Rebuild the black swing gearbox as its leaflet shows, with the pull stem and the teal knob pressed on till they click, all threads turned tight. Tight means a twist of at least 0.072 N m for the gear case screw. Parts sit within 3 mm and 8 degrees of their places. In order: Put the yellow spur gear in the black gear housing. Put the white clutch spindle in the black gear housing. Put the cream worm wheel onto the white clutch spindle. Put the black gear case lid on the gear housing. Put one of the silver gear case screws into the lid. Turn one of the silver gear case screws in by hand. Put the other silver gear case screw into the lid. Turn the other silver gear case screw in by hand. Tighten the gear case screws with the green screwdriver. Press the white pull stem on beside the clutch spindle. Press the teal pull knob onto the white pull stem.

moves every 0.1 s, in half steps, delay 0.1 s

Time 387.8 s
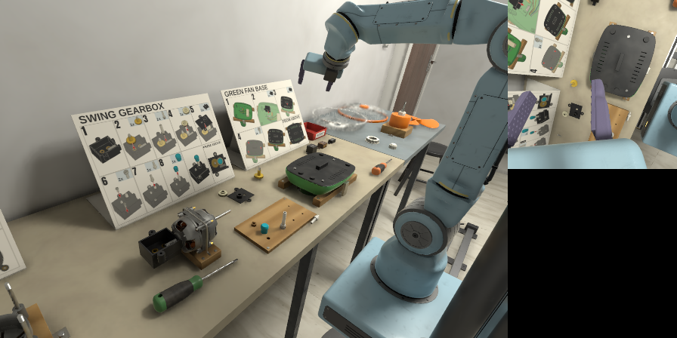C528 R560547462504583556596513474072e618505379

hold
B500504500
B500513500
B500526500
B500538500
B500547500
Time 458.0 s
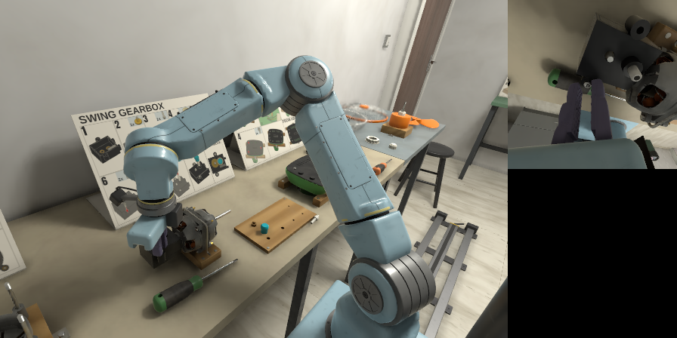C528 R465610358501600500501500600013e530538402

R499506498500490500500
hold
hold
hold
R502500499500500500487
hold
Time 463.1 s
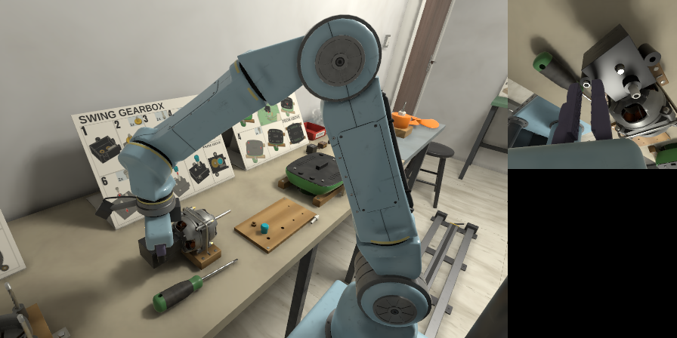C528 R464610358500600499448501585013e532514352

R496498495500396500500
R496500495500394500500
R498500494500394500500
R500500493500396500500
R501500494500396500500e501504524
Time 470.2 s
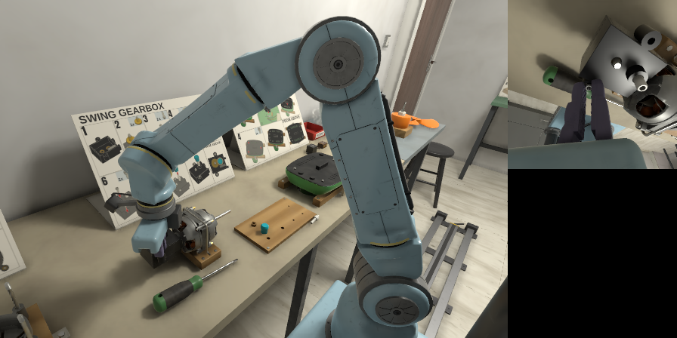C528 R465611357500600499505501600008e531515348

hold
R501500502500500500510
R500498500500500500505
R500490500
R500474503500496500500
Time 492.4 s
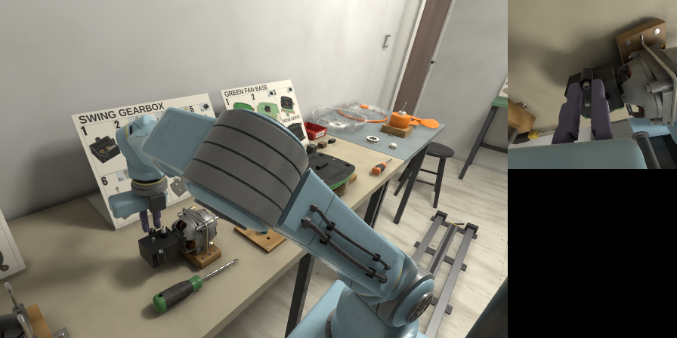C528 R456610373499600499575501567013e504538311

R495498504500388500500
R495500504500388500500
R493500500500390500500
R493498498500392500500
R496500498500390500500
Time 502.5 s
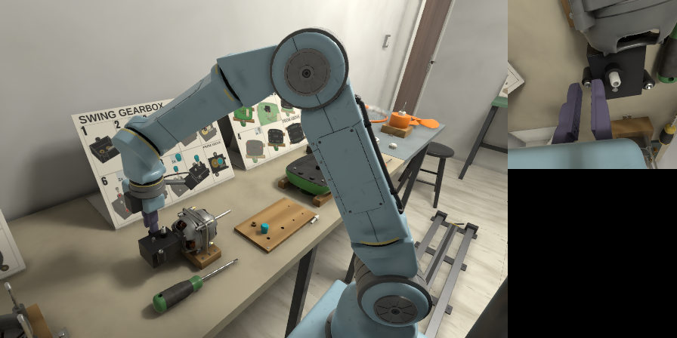C528 R456609371500600500585500448013e525518355

R502502506498396501500
R502504506500394500500e503502520
R500506503500424500500
R498508501500468500500
R498506501
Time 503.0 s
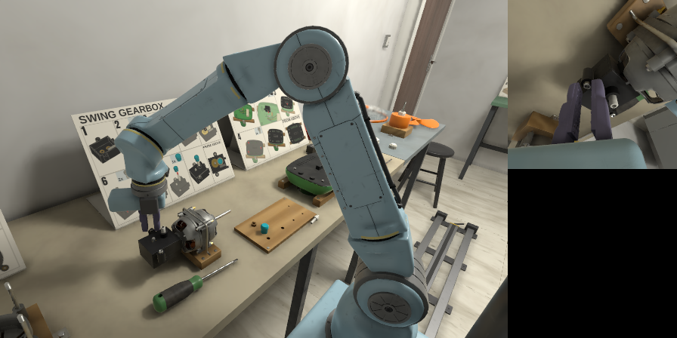C528 R457610372500600500596500529013e526519360

hold
hold
R500500500500500500487
R499498498
hold
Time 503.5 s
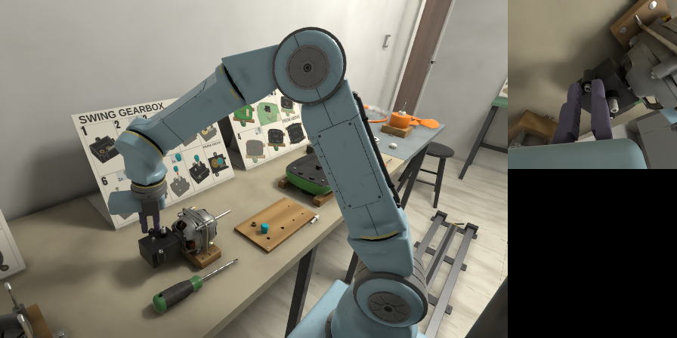C528 R456611372500600500595500530009e525519360

hold
R500498497500508500500
R500498497500546500500
R500498497500586500500
R499498496500602500500
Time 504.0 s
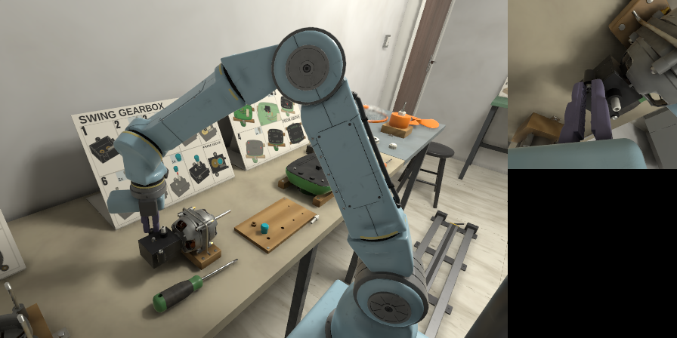C528 R456611372500600500599500514008e525519359

R499498496500606500500
R498498497500606500500
R498498497500604500500
R496498498500606500500
R496498498500608500500
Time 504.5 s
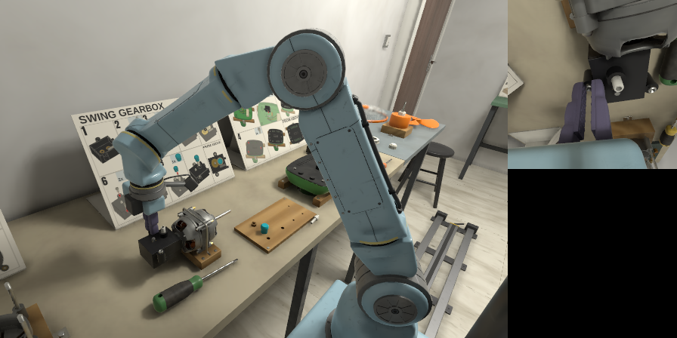C528 R456611371500600499558500418008e523519351

R494498499500610500500e486504468
R496498501500608500500
R494498502502612499500
R495498504502610499500
R495498504500610500500
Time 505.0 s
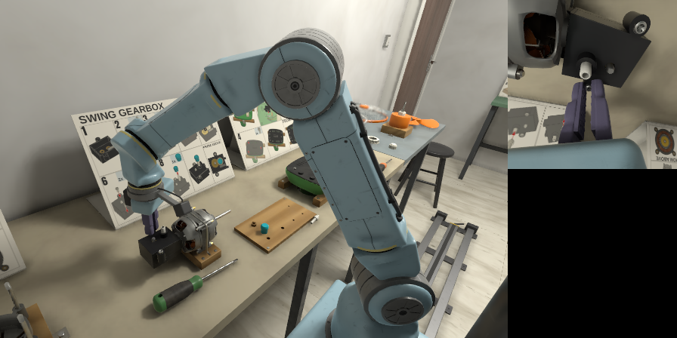C528 R455611371500600499457499410008e520520343

R496498505500610500500
R496498505502612499500
R498498507502610499500
R498498507501612502500e483512463
R500498507501612502500
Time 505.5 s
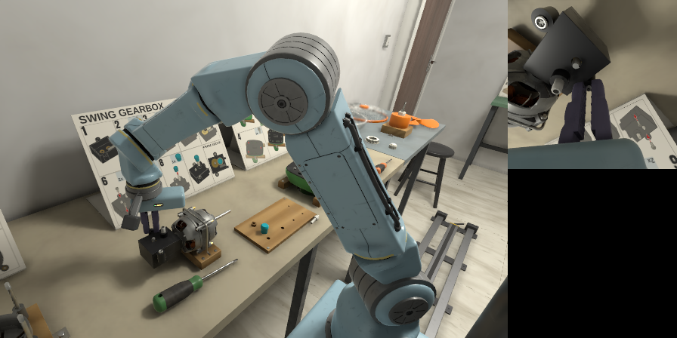C528 R454611371500600499400500493008e516522335

R500498507502612499500
R502498506500612500500
R502498506501608502500
R504498505502612499500
R504498505502608499500
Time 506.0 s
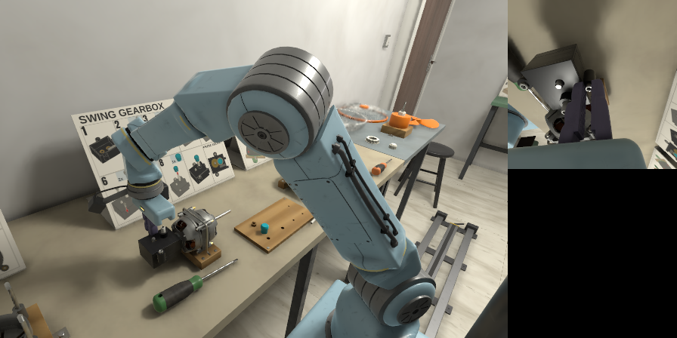C528 R454611372500600499445501584008e511527325

R505498504501612502500e476532451
R505498504501612502500
R504498502502608499500
R506498501502608499500
R504498499503610500500
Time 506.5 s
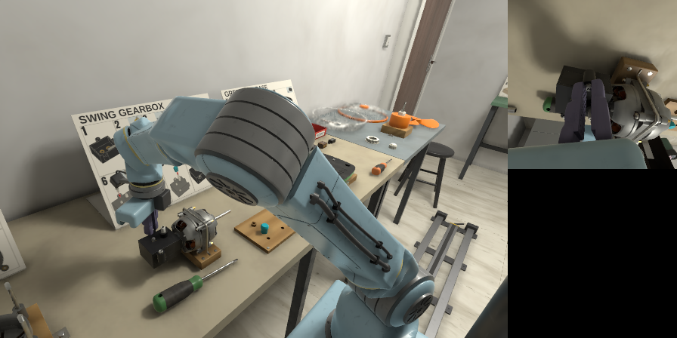C528 R455611372500600498546502589008e504537312

R504498499503610500500
R503498498502608499500
R502498499500578500500
R500498500501532502500
hold
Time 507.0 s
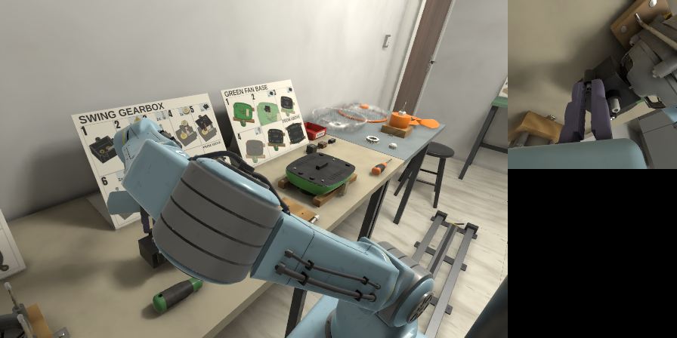C528 R456611372499600498597501524008e498548304

hold
R501496502500498500510
R502494503500490500505e499502498
R502492503500452500500e511480512
R500496503500412500500
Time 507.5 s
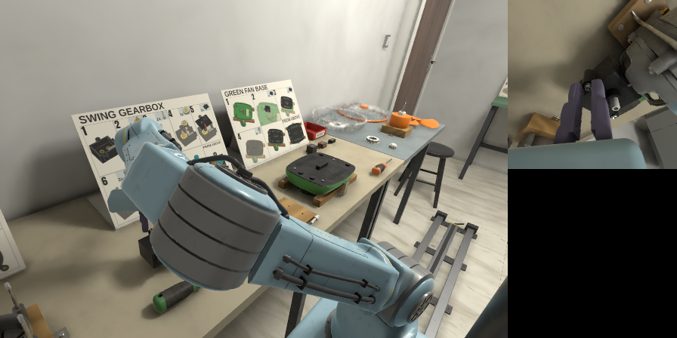C528 R456611372499600499597501523013e498549304

R499494506500394500500
R496496505500390500500
R495498504500390500500
R494498502500390500500
R493498500500390500500
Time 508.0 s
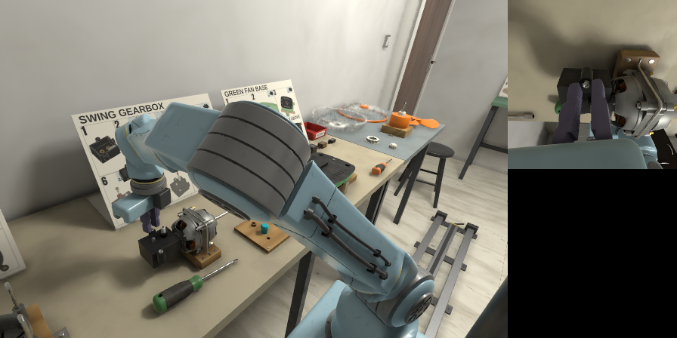C528 R455610373499600499525501597013e507533317

R494500499500392500500
R494500499500390500500
R496500498499392498500
R495500496499390498500
R496500495500392500500
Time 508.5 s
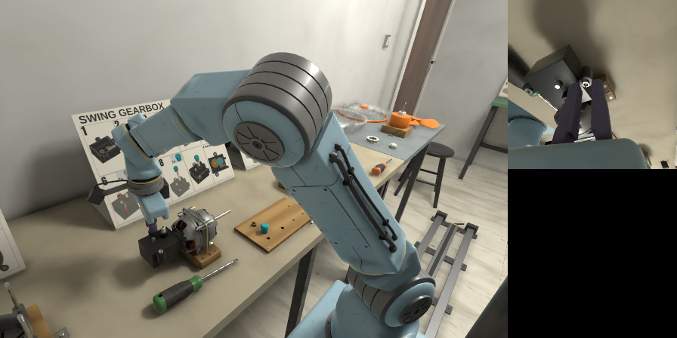C528 R454610373500600499428501570013e513525329

R498498494500390500500
R498498494500388500500e514486529
R498500494500392500500
R501500494500390500500
R504500495500392500500
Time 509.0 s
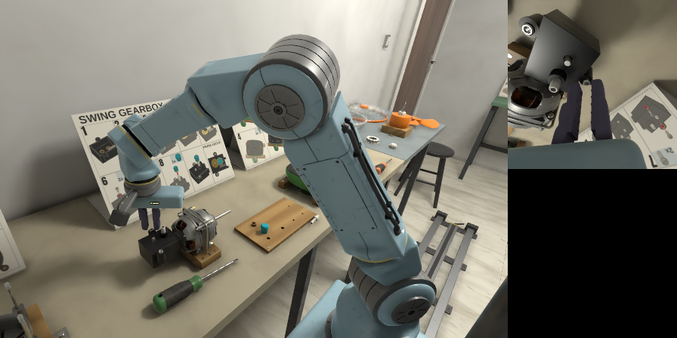C528 R454609371500600499404499472013e518521338

R504500495500390500500
R505500496499390498500
R506500498500390500500
R506500498500390500500e513494520
R506500498500388500500
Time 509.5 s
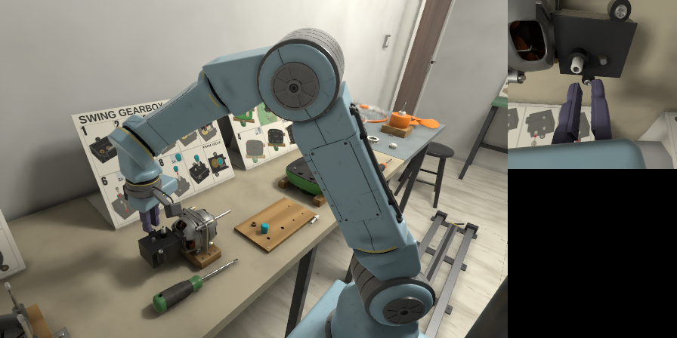C528 R455609371500600499478499402013e521519346

R506500501500390500500
R507500502500390500500
R504500502500392500500
R502500503498394501500
R504500505498394501500
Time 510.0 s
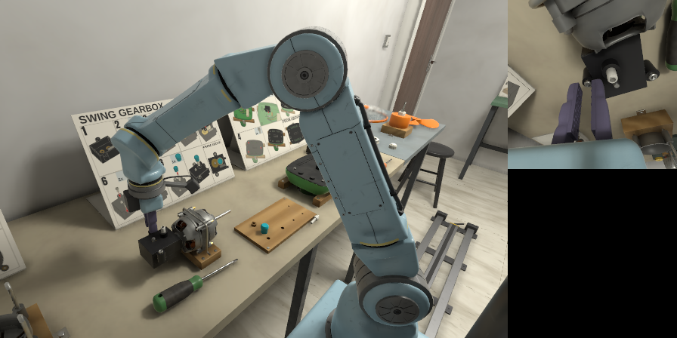C528 R456609371500600500573500432013e524518353

R504500505500394500500e506500518
R502502506500396500500
R499504506500398500500
R499506506500426500500
R498506501500470500500
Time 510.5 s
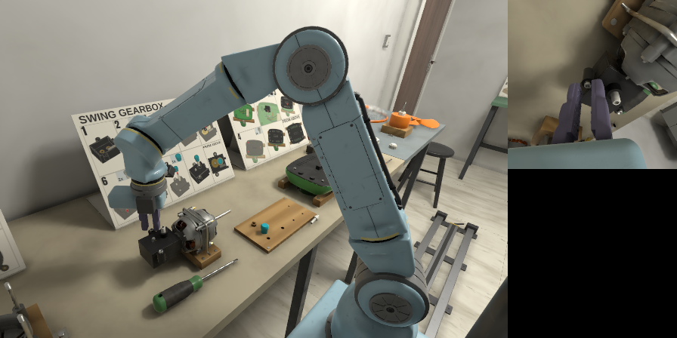C528 R457610373500600500597500523013e526518359

R499506498
hold
R500500500
hold
R500500500500500500487
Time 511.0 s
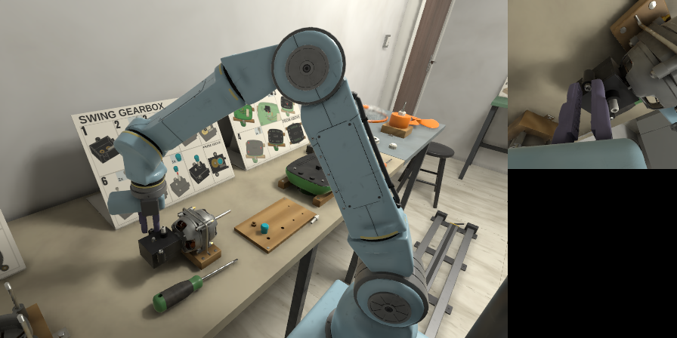C528 R456611373500600500596500529013e525519359

hold
R499498498
hold
R500498497498502501500
R500498497498532501500
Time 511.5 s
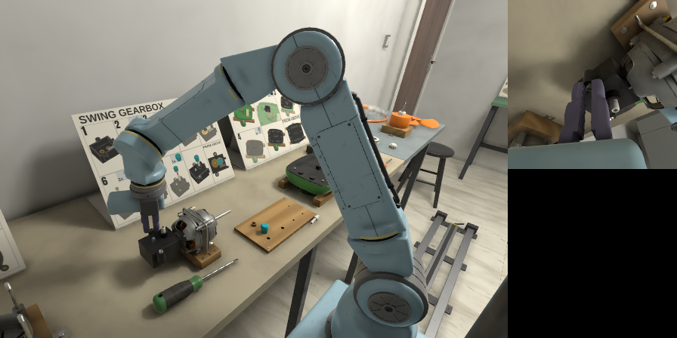C528 R456611372500600500596500529008e525519359

R502498496500576500500
R499498496500600500500
R499498496500604500500
R498498497500606500500
R498498497500606500500e489502468
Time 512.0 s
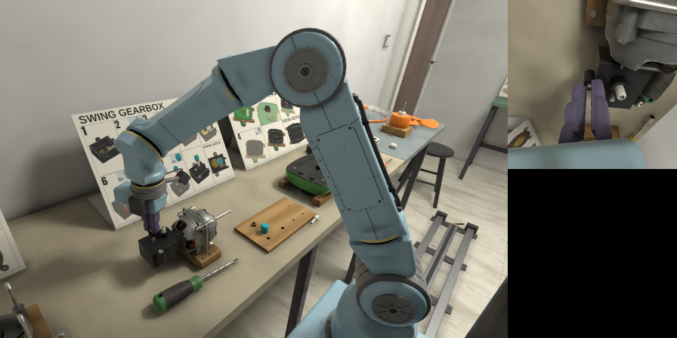C528 R456611372500600499588500453008e524518355

R496498498500606500500
R496498498500606500500
R494498499500610500500
R493498500502610499500
R494498502502610499500
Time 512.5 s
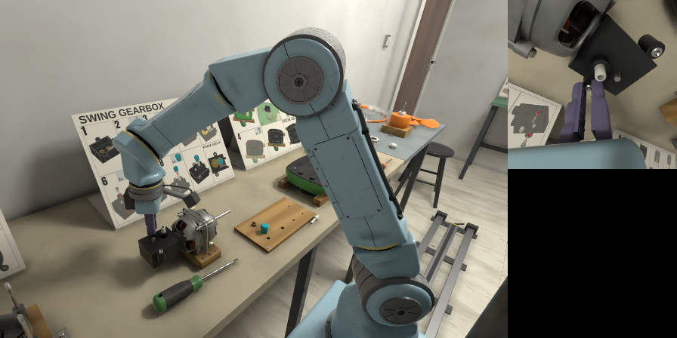C528 R455611371500600499494499400008e521519346

R495498504500610500500
R494498505500610500500
R495498506500610500500e483508467
R495498506500612500500
R498498507502610499500
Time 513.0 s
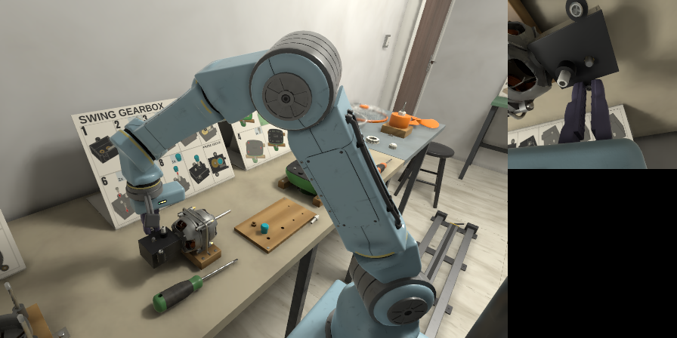C528 R455611371500600498415499448008e518521340

R499498508502610499500
R499498508503612500500
R500498507503610500500
R502498509500610500500
R503498508500612500500e479522458
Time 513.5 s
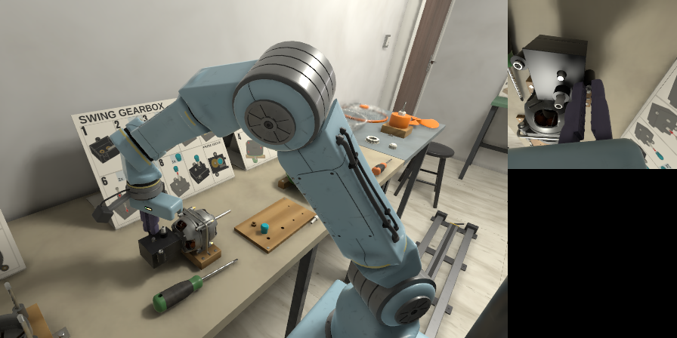C528 R454611372500600499412500548008e514524331

R505498506502612499500
R505498506502612499500
R506498505503612500500
R505498504503608500500
R507498502500610500500
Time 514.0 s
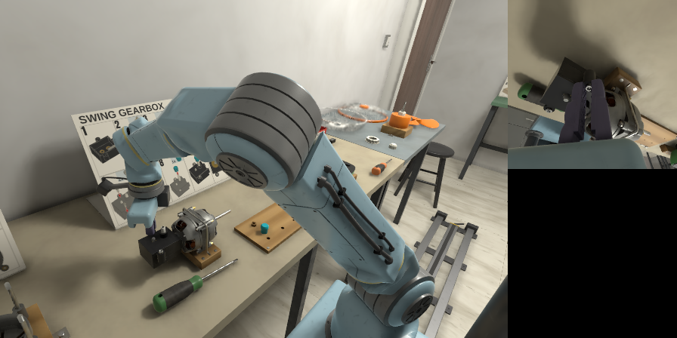C528 R455611373499600499510501600008e507533317

R506498501500610500500
R506498501502612499500
R504498499502612499500
R503498498502608499500
R502498499502588499500
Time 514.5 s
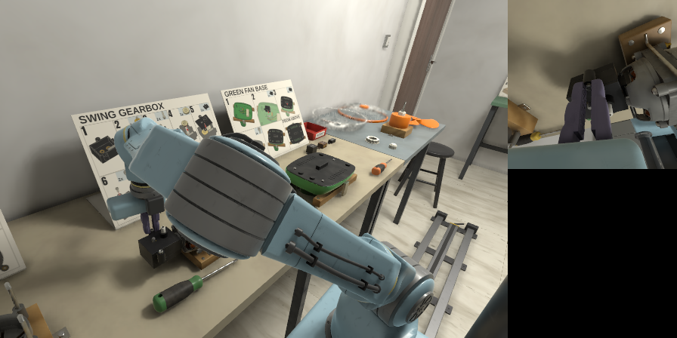C528 R456611372499600498592501540007e499546305

R502498499500546500500
hold
hold
R500500500500500500510e495510496
R500498500500500500506e491516494
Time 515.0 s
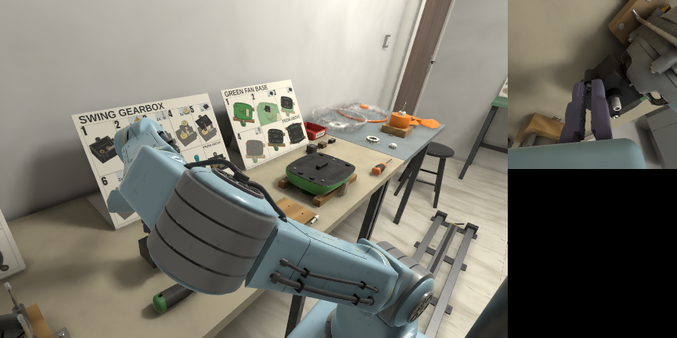C528 R456611372499600498598501521007e497549303

R501488502e494514495
R502476499500496500500e495510494
R502464493503478500500e506498488
R503460488506458501500
R503470483507444502500
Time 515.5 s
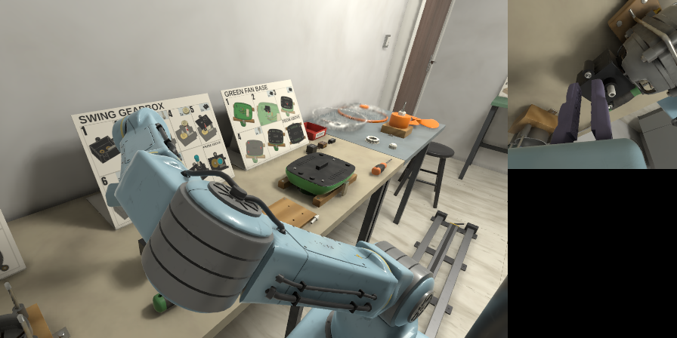C528 R456604371499600500593501537013e498550300

R503482480508436504500
R502490479508432507500
R503494480508430507500e550448498
R503496480506430508500e553446508
R503498480504432509500e550450513
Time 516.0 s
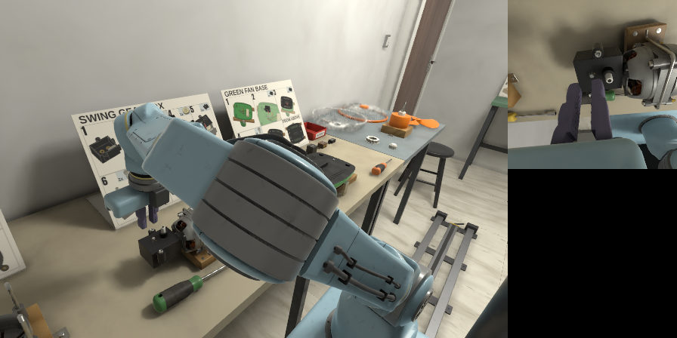C528 R457601366491599505557501582013e508540299

R500500480504432509500
R500500480503432510500
R502502479501432512500
R503502478500430510500
R503504478497430510500
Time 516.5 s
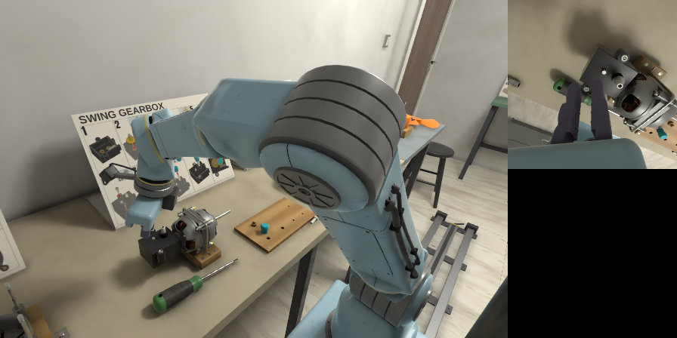C528 R458601359478598496487501599013e523524308

R503504478496430511500
R505504479496432511500
R503504478494430509500
R505504476493432508500
R505506476492430506500
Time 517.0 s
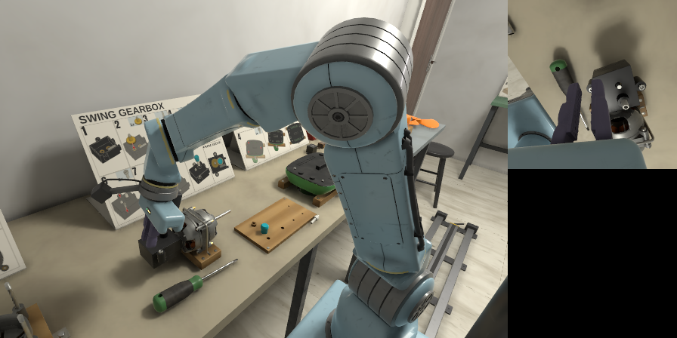C528 R459603353478595476428501570013e529516323

R506506478492430506500e487502532
R507506480491430504500e480506527
R509508478490430503500
R510508480488430501500
R510508480488430501500
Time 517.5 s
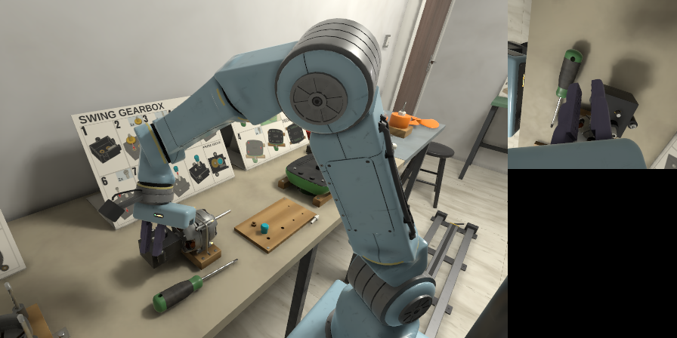C528 R462604347496591459400500509013e524518331

R510508480488430501500
R511508482489430498500
R511508482489430496500
R511508484491430494500
R510510487491432494500e468522501
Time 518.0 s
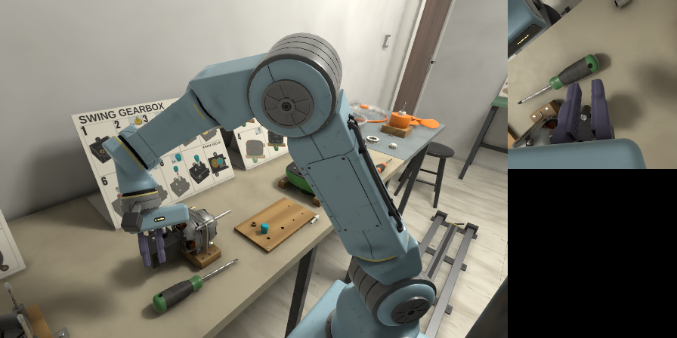C528 R465606342527586458416500445013e516522336

R510510487492432493500
R510510487493430490500
R512510489493430490500
R510510490494430492500
R508510491497428490500
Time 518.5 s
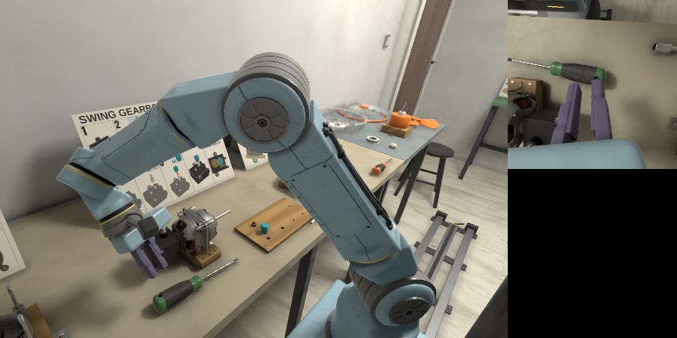C528 R468609339555581481469499405013e509528335

R507510492499430488500
R507512492500434490500
R507512492500434490500e495508466
R508512494501436492500
R505514494504440492500
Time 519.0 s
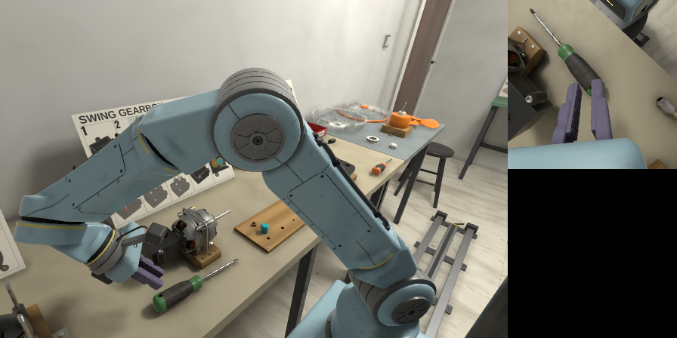C528 R470612337562575520532499405013e507530328

R505516494504444492500
R506520491504452495500
R509524496503466498500
R509524498503476498500
R504516499502488499500
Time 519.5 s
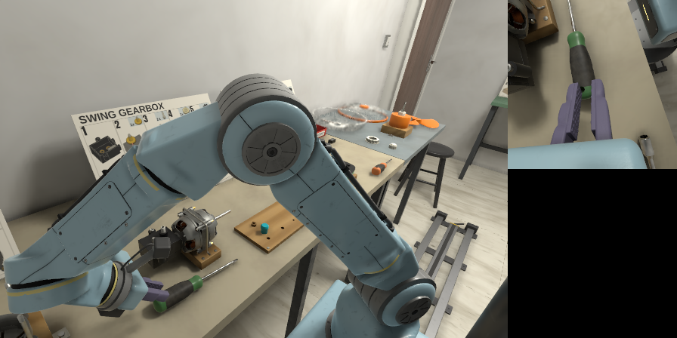C528 R472618336553572545565500424013e508531322

hold
R500500500500500500500
hold
R500500500500500500529
hold
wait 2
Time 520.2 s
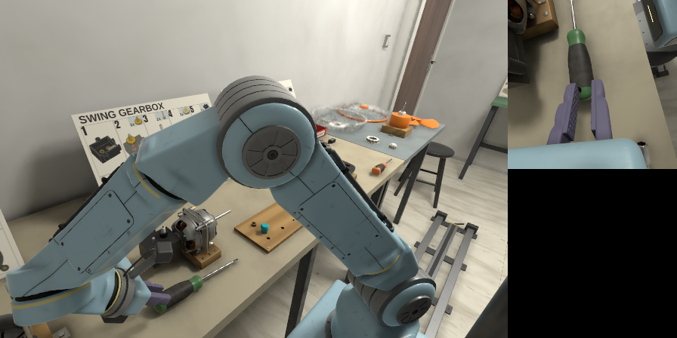C528 R472619336552571547568500426027e507531321

hold
hold
R501502502
R506506505
R512512509
